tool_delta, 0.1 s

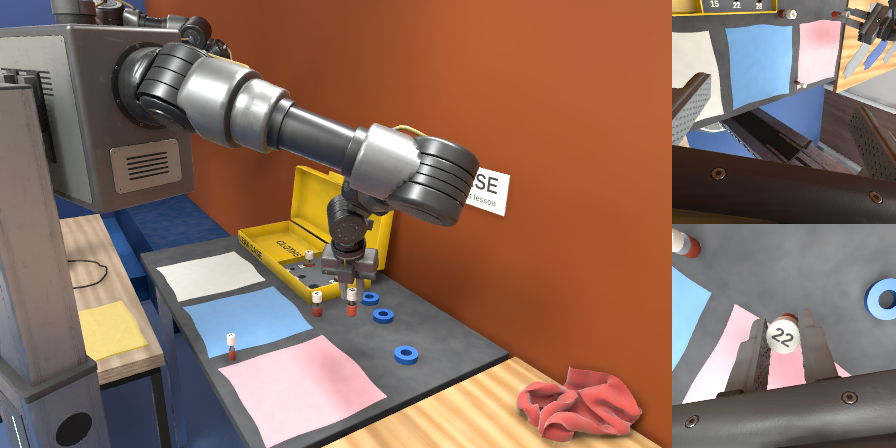R 40 490 914, 8 94 33, 97 0 -25, 23. L -269 170 1349, 39 76 -52, 20 -62 -76, 110. Base. Camera 1427, 0 34 94, 100 -1 0

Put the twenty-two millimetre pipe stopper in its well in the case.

R542466516499500503494 L501499500500500500500 B500500500
